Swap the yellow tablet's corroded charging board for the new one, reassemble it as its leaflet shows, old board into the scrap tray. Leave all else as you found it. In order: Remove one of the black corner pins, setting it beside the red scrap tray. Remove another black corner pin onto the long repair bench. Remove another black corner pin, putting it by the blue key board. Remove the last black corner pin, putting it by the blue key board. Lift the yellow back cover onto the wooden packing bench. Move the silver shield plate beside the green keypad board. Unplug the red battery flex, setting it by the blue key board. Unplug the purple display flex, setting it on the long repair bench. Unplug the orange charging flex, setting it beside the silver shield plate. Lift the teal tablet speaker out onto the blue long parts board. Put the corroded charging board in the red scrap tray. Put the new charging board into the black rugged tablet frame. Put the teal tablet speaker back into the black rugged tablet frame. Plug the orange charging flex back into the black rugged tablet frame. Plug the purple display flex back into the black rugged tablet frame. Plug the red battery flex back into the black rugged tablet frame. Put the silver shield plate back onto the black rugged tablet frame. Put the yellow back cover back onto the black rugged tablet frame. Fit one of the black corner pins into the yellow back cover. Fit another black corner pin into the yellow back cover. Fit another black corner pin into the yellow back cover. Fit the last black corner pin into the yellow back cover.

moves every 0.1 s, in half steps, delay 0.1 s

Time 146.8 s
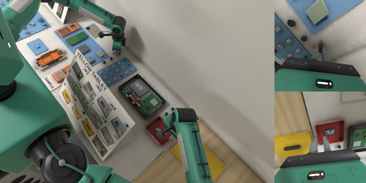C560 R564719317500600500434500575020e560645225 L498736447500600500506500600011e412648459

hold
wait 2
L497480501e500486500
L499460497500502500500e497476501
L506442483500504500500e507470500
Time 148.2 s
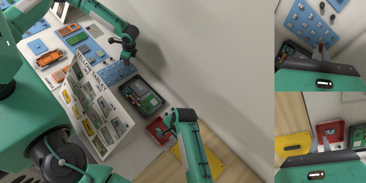C560 R564719317500600500434500575020e560644225 L515723414499600500539500592011e434641451

L545498406499530497500e572504457
L548498405500528500500
L547496407500528500500
L545500406500528500500
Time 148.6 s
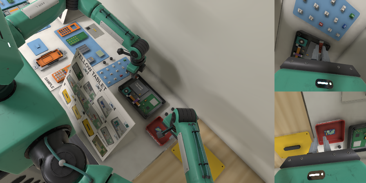C560 R564719317500600500434500575020e560645225 L527723390499600500561500579011e450643440

L543500409499528497500e569510439
L542504415499526497500
L533512429498522499500
L520524456500514500500
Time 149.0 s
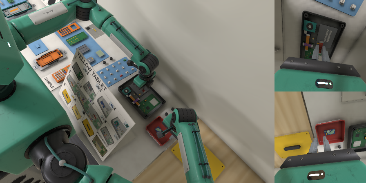C560 R564719316500600500434500575020e560645225 L535724375500600500573500568011e463645428

L508530484
L499522497
L496506500498500499500
hold
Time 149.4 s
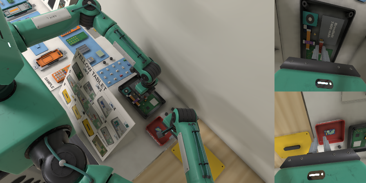C560 R564719317500600500434500575020e560645225 L536729372500600500575500567011e465649426

hold
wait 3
L496498502
hold
hold
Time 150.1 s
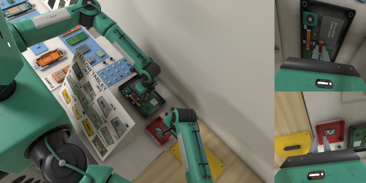C560 R564719317500600500434500575020e560645225 L536729373500600500575500567011e464649426

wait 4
L499508497
L500518496
L499520497
L498516499
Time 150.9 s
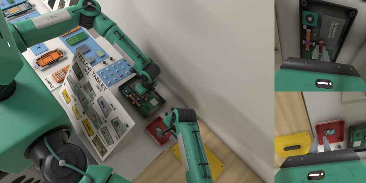C560 R564719317500600500434500575020e560645225 L536732372500600500575500567011e465651425

L497512501
L497510501e507502492
L497512501
L497516501
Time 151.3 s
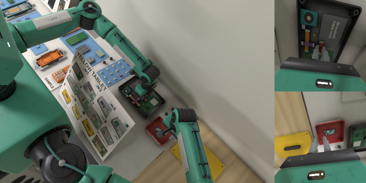C560 R563719317500600500434500575020e560645225 L536733372500600500575500567011e465651425

L497518501
L498514499
L498508499
L498500499
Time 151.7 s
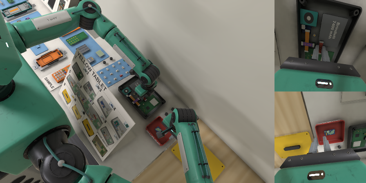C560 R563719317500600500434500575020e560645225 L536734372500600500575500567011e465651425

hold
hold
hold
hold
hold
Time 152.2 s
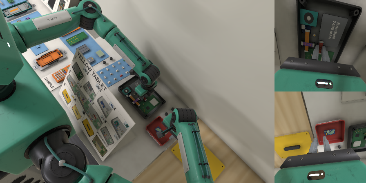C560 R564719317500600500434500575020e560645225 L536734372500600500575500567011e465651425

hold
hold
L497498501
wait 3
L498498499500500500510
L498498499500500500509
hold
hold
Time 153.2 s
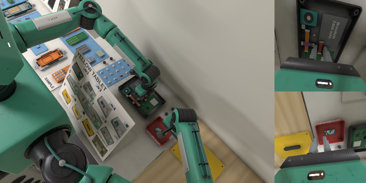C560 R564719317500600500434500575020e560645225 L536734372500600500575500567020e465651425

L497492501
L497476501
L490458508
L479448527
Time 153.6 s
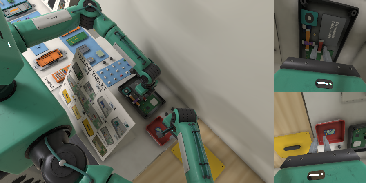C560 R564719316500600500434500575020e560645225 L535728373500600500575500567020e464649426

L467450550501500498496
L452470572e448474555
L441490586e436484560
L439498589e429492560
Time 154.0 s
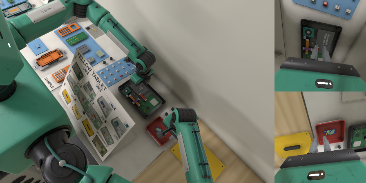C560 R564719317500600500434500575020e560645225 L527722387501600500575499567016e453643438

L439498589e426496556
L440498588e429494548
L440500588e426494544
L441498590
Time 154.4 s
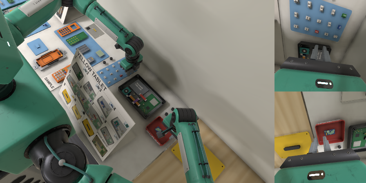C560 R564719317500600500434500575020e560645225 L513722409501600500575499567016e436641450

L440498592
L439498589
L439500589e425498527
L440500588e428494522
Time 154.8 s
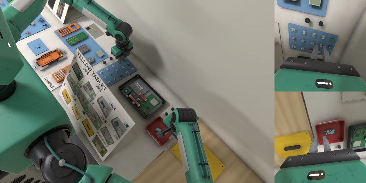C560 R564719317500600500434500575020e560645225 L500722428501600500575500566016e418641458

L440498588e428498519
Re501502505 L439498589e431500514
L442498589e433496511
L440500588
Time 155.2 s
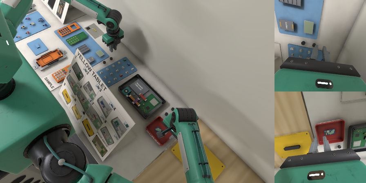C560 R563719317500600500434500575020e560645225 L489723445500600500575500566016e402640461

L442496589
L441498590
L440500588e448498501
L440500588
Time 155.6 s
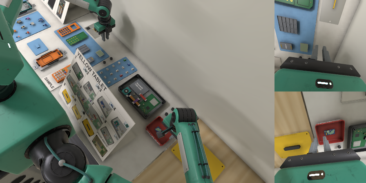C560 R563719317500600500434500575020e560645225 L475722467501600500575500566016e387640462

L440498588
L440498588
L445504584
L455520566e487510499
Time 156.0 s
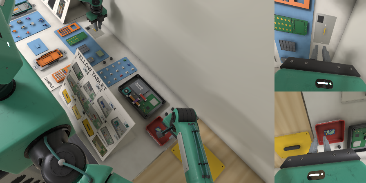C560 R563719317500600500434500575020e560645225 L464723484500600500575500566016e377642462

L469532544e500506500
L484538523502500501500e511510502
L494534506e513516501
L498518499
